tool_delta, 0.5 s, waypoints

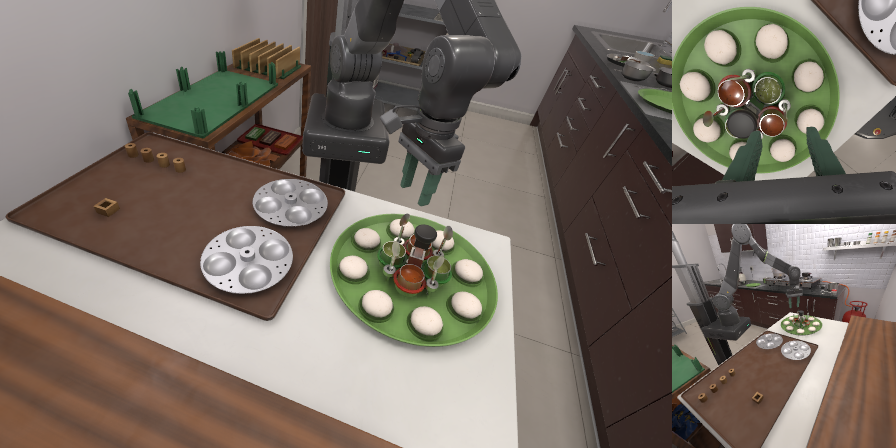R 186 375 521, 0 100 0, -43 0 90, 48. Base. Camera 552, 7 67 74, 100 -10 0

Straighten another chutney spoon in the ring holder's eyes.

R522447452500500500555 B500500500
